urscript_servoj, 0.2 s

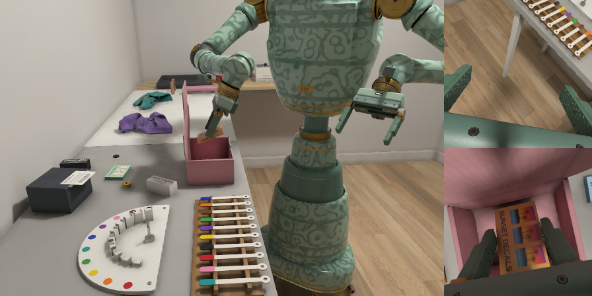R joints 59 23 -72 93 81 -132 -19, 502 -166 135, 27 -36 -89, -80 -60 0, 55. L joints 7 57 -27 130 36 -66 -116, 452 268 185, 75 -15 -64, -18 -98 2, 110. Torso joints 391. Base. Camera 1296 428 468, -76 -53 -37, -56 83 -2
servoj([1.0221, 0.4039, -1.2593, 1.6177, 1.4134, -2.2971, -0.3387]) # right
rq_move(128) # right
servoj([0.1300, 0.9973, -0.4748, 2.2761, 0.6216, -1.1507, -2.0199]) # left
rq_move(0) # left
set_torso([0.391])
set_base([0.000, 0.000, 0.0000])

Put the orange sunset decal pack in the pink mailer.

servoj([0.9736, 0.4081, -1.2521, 1.5429, 1.3030, -2.1296, -0.4749]) # right
rq_move(133) # right
set_base([0.000, 0.000, 0.0004])
